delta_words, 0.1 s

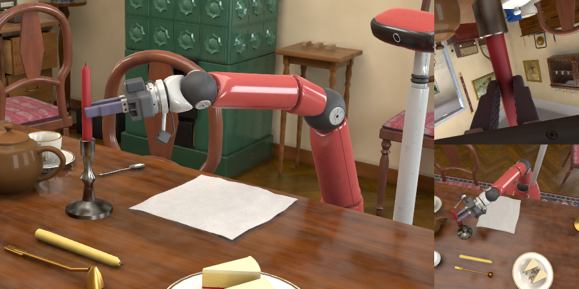R -241 390 1400, -96 17 -22, 23 0 -97, 18. Camera 607, 1 31 95, 100 -3 0

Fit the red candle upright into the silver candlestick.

R left 1 down 11 tipright 1 close 18
